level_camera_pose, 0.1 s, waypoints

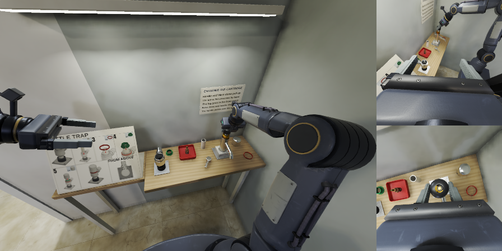R 230 476 566, -1 88 48, 100 -1 3, 45. L -307 259 292, 82 43 39, 48 -12 -87, 110. Base. Camera 684, 0 62 79, 100 0 0
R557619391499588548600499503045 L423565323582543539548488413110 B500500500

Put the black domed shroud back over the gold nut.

R558623391498588548600500503035
